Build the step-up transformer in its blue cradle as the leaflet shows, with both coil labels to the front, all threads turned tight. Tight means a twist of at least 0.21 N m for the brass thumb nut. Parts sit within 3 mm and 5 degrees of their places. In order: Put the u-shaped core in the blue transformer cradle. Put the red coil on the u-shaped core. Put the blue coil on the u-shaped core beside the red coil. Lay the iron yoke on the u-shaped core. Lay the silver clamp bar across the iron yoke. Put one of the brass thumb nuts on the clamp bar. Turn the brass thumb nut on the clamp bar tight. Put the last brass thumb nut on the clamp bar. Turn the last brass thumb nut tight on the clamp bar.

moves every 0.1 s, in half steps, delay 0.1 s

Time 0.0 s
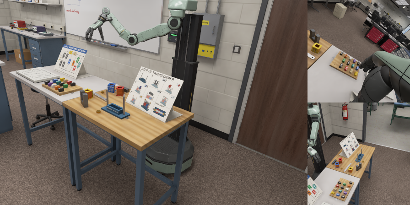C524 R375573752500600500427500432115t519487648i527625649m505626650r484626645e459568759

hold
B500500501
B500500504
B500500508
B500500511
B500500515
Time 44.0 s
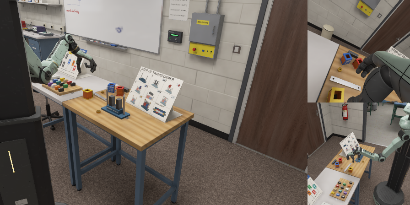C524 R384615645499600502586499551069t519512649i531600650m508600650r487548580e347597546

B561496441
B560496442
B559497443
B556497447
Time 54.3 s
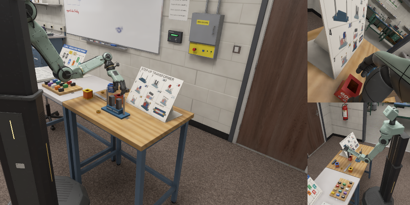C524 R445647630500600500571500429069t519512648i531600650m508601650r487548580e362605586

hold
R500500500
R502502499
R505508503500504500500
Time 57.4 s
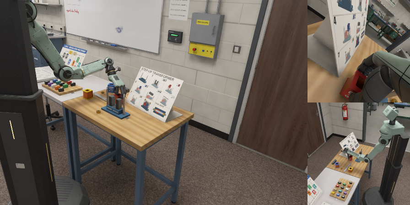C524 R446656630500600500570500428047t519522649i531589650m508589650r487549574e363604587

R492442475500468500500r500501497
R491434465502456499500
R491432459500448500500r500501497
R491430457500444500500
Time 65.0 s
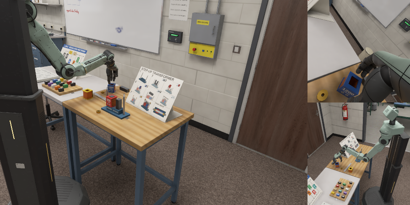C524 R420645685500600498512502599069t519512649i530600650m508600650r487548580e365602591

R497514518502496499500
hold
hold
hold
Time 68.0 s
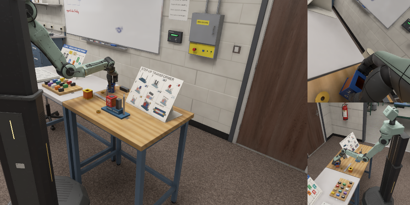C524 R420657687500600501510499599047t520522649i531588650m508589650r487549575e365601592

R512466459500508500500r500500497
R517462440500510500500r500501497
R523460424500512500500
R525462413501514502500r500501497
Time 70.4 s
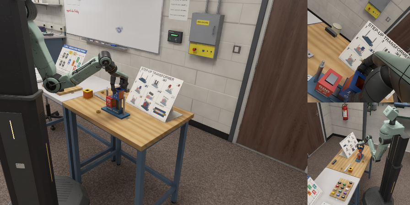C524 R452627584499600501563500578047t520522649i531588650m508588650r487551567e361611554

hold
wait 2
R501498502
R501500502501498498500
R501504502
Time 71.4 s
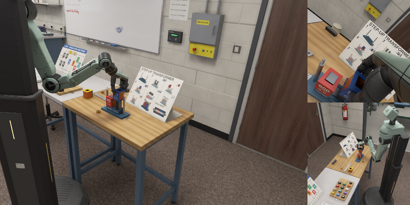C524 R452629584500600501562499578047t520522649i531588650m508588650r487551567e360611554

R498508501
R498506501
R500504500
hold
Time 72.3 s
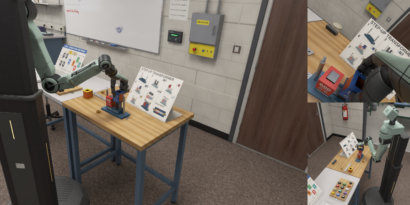C524 R452632584500600501562499578047t520522649i531588650m508588650r487551567e359611554

R500520500
R500530500
R500534500
R500532500
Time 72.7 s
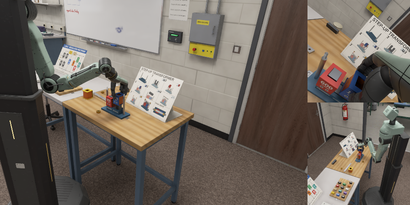C524 R452638584500600501562499578047t520522649i531588650m508588650r487551567e357612554

R500528500
R499524498
R499520498
R500514500
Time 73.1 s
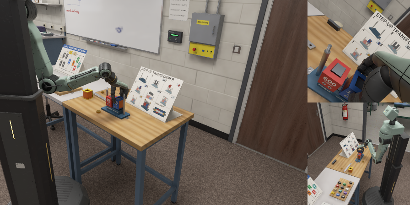C524 R452644584500600501562499578047t520522649i531588650m508588650r487551567e355613554

R500510500
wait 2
R500502500t501523495i498489498m500489497r500501500
R500500500t500508499i499496499m500496499
Rt500499500i500501500m500501500r500499500
R500496500r500499500
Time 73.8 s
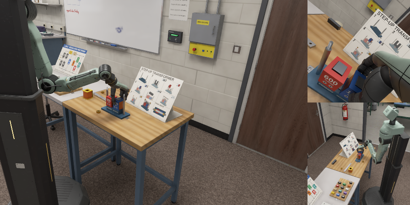C524 R452646584501600501562499578048t520521649i530589650m508588650r487551567e354613554

R500484500i500501500m500501500
R500470500t500499500i500501500
R499456504t500498500i500503500m500503500
R498448515t500495500i500507500m500507500r500499504
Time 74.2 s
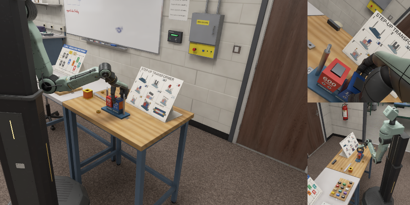C524 R452643584501600501562499578053t520518649i531591650m508591651r487550567e355613554

R497462545501502502500t500493500i500508500m500509500r500499506
R497482578t499496500m500506500r500500508
R498498597i500502500r500499507
R498508601500502500500t500501500r500499506
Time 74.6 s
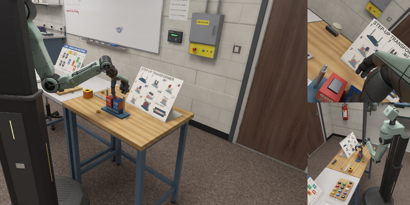C524 R451635594500600501563499578067t520512649i531599650m508599650r487549573e358612557

R496512602t500501500
R495516600499502498500
R495518600r500500501
R496520602502502499500
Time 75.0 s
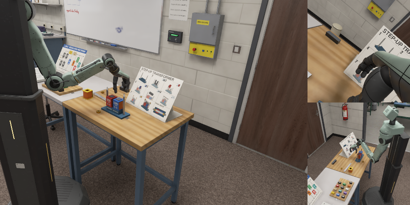C524 R451637616500600500564500577066t520513649i531599650m508599650r487548579e360611563

R498522601
R498522601502502499500
R497522599
R497522599501502498500
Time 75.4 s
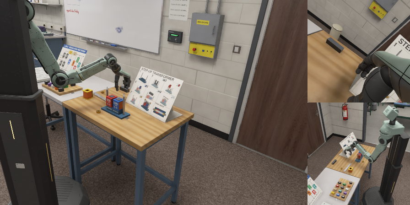C524 R450642639499600500565501576066t520513649i531599650m508599650r487548580e363609572

R495522600
R495522600502502499500
R497522599
R499522599501502498500
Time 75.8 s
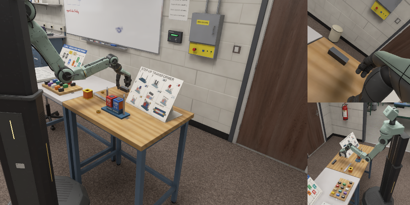C524 R449647662499600499566501575066t520513649i531599650m508599650r487548580e367604583

R499524599501502498500
R496524595
R497522585502502499500
R499520571
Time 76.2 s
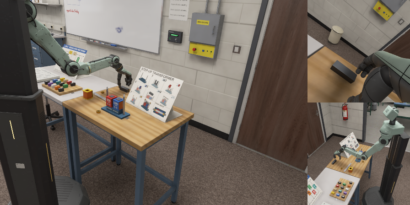C524 R448652684500600499567501574066t520513649i531599650m508599650r487548580e372596596

R500518554501502498500
R499516538
R499510517
hold
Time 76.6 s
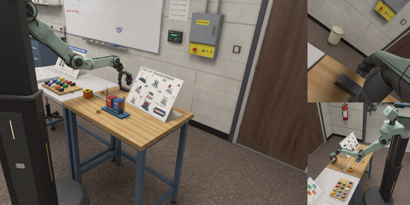C524 R447656697500600499568501573066t520513649i531599650m508599650r487548580e375588606

hold
hold
R502514499t500501500i500499500m500498500
R502528499502500501500t500505500i500495500m500494500
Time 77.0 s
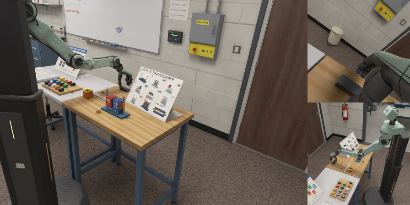C524 R447656697500600500568500573066t520513649i531599650m508599650r487548580e375588606

R502532499t500508500i500492500
R502530499t500509500i500495500m500494500
R500522500t500504500i500495500m500494500
R498516499t500503500i500496500
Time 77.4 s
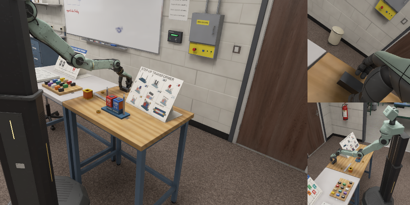C524 R448663697500600500568500573053t520520649i531592650m508593650r487548580e377587607

Rt500503499i500496499m500497499
R500502500t500511498i500493499m500494498r500500497
Rt499500500i500499500m500499500r499500500
Rt500498500i500501500m500501500r500500501
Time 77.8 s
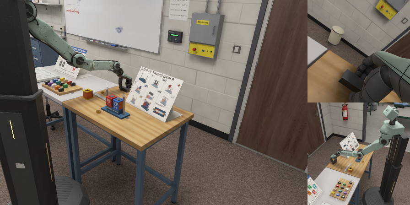C524 R447665697500600501568500573042t520526648i531587650m508587649r487548579e377586608

Rt500498501i500500501m500500501
Rt500504500i500495500m500495500
Ri500495500m500495500
Rt500505500i500494500m500495500
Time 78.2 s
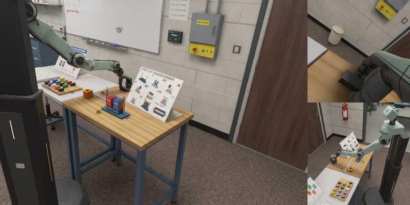C524 R448665697500600501568500573039t520527649i531585650m508585650r487548580e377586608

Rt500504500i500495500m500495500
Rt500504500i500495500m500495500
Rt500504500i500494500m500495500
Rt500503499i500497499m500498499
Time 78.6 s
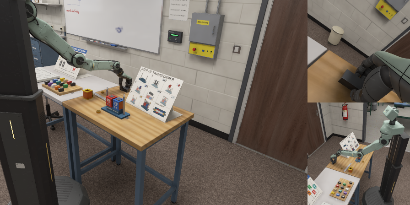C524 R448665697500600501568500573028t520531649i531579650m508579650r487548580e377586608

Rt501514496i499493497m499493497r500500497
Rt502525492i498488496m499489495r500500496
R499496498t503528491i498486496m499487495
R500484494i498486496r500500496
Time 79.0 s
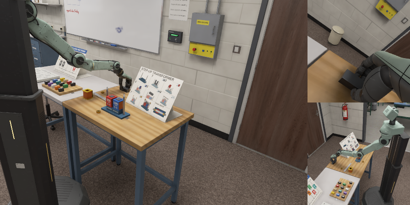C524 R448665697500600501568500573024t520534648i531577650m508578649r487549577e377586608

R500472485i498485495m500486494
R501460468r500500497
R499452448r500501497
R497456430500498500500
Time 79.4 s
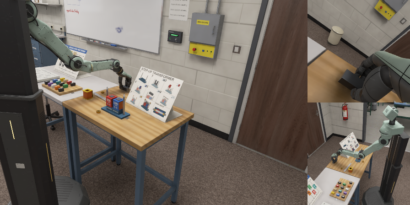C524 R448660692500600501568500573024t520534648i531577650m509577649r487549573e374591603

R498462419m499487495r500501497
R499464408
R499462402498498501500i498486496r500501497
R498462398
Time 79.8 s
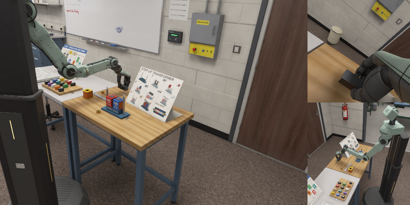C524 R447652673500600501567499574024t520534648i531577650m509577650r487550570e368601590

R497460396499498502500
R497462396r500501499
R498462398498498501500
R498462398
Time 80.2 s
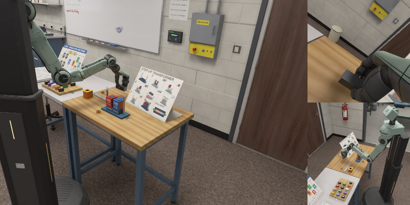C524 R447645650500600501566499575024t520534648i531577650m509577650r487551568e363607577

R497462396498498501500
R497464396
R499462396499498502500
R499462396499498502500
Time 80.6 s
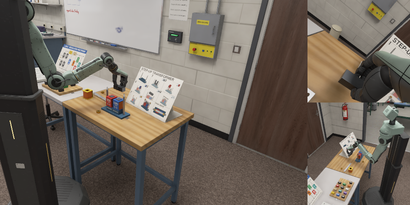C524 R446637627501600501565499576024t520534648i531577650m509577650r487551567e358611567

R498462398498498501500
R498464398498498501500
R498466398498498501500
R498482406
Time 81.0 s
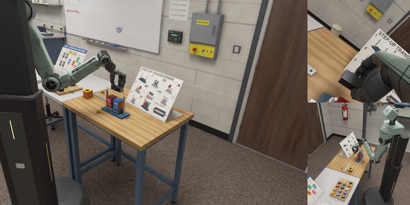C524 R446630604501600501564499577024t520534648i531577650m509577650r487551567e356612560

R499500421499498502500
R498518446
R500530473
R501524491
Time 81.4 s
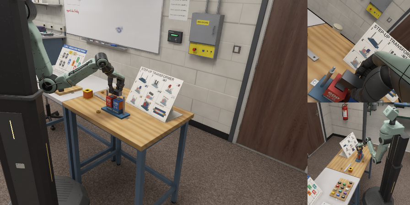C524 R446632589500600501563499578024t520534648i531577650m509577650r487551567e354613555

R499506498
hold
hold
hold
R500498500499500498500
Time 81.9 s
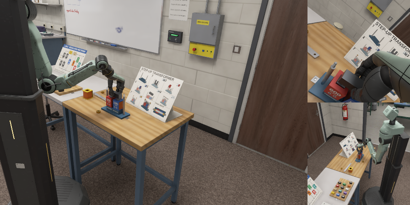C524 R446634589500600500563500578024t520534648i531577650m509577650r487551567e353613555

R499502502498502499500
R499504502
R498506501
R499506498
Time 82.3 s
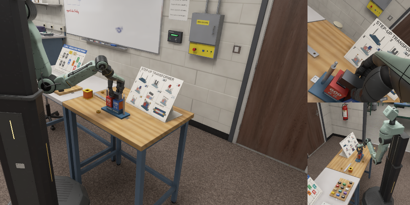C524 R446636589500600499564501577024t520534648i531577650m509577650r487551567e352613555

R500506500
R500504500
R500496500
R500496500500500500500
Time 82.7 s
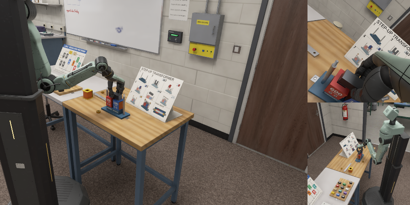C524 R446637589500600500564500577024t520534648i531577650m509577650r487551567e352613555

hold
hold
hold
hold
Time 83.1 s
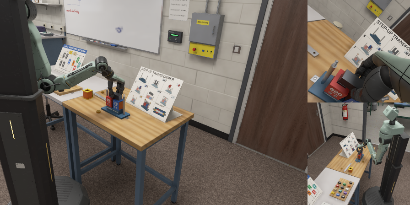C524 R446637589500600500564500577024t520534648i531577650m509577650r487551567e352613555

R500498500t502521494i498490497m499490496
Rt501507498i499496499m500497499
R500496500t500499500i500501500m500501500
R500494500
R500484500i500501500m500501500
R498472501t500500499i500501500
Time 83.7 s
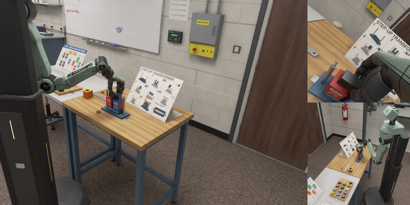C524 R446636589500600500564500577028t520531649i531578650m509578650r487551567e352613555

R497456503t500498500i500503500m500503500
R493446511t500494500i500507500m500507500r500499503
R480448531i500507500m500507500r500499506
R466454552500502500500t500496500r500499507
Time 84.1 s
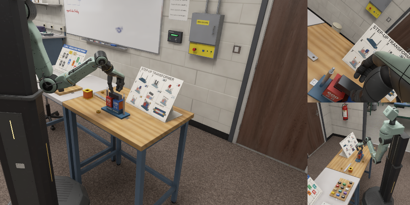C524 R445627590501600500564500577033t520529648i531582650m509582650r487551568e355612556

R455474570500504500500t500499500m499502500r500499507
R448496581501504502500r500499506
R446514584r500499504
R448524581500502500500r500499503
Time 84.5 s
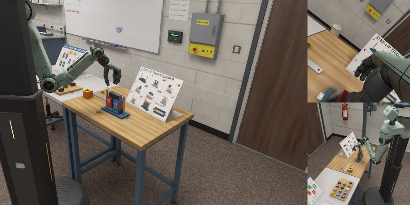C524 R436621605501600499566500575042t519525648i531586650m508587650r487549577e352613559

R449528580502504499500
R449534579
R450540576502502501500
R452546575501504502500
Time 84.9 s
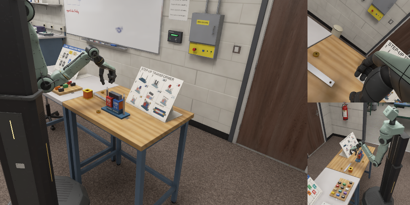C524 R424627623501600499567500574042t519525648i531586650m508587650r487548580e343614560

R455554570
R459562565502502499500
R465570557
R470576547502502499500
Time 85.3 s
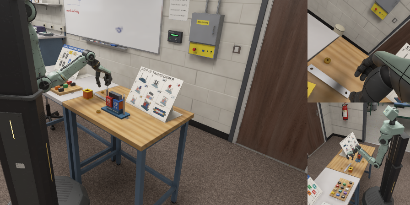C524 R414639639500600499569501572042t519525648i531586650m508587650r487548580e338615560

R478574532
R487568519
R494558508
R499544502
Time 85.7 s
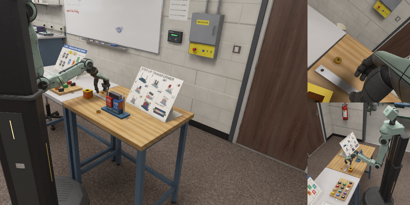C524 R408655647500600499570501572042t519525648i531586650m508587650r487548580e336615559

R500524500
hold
hold
hold
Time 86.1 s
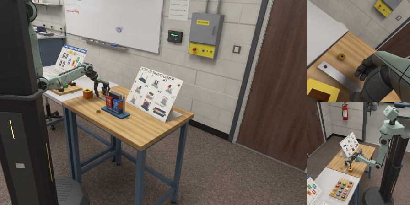C524 R408661647500600499570500572042t519525648i531586650m508587650r487548580e335615558

R500508500i500498499m500499499
R500518500t500505499i500496499m500497499r500500499
R500520500502502501500t500501500i500499500m500499500r499500500
R500516500t500502500m500499500r500500499
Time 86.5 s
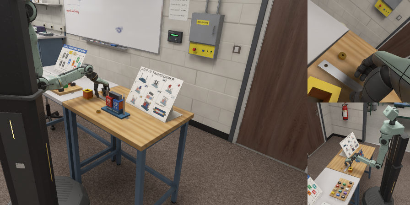C524 R408664647500600500570500572037t520528648i531584649m508585649r487548579e335615558

R500512500t500507499i500497499m500497499r500500497
R500510500t500500501i500501500m500501500r500500501
R500506500t500498501m500501501r500500501
R500502500r500500502
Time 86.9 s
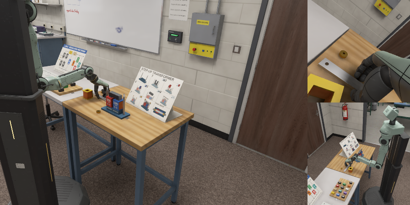C524 R408666647500600501570500571034t520531648i531584649m508584649r486548579e334615557

Rt500496500
hold
Rt500501500i500499500m500498500
Rt500504500i500496500m500495500
hold
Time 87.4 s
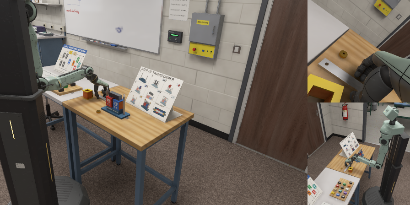C524 R408666647500600501570500571038t519527648i531585650m508585650r486548580e334615557

Rt500505500i500495500m500495500
Rt500504500i500496500m500495500
Rt500505500i500495500m500495500
Rt500505500i500495500m500499500
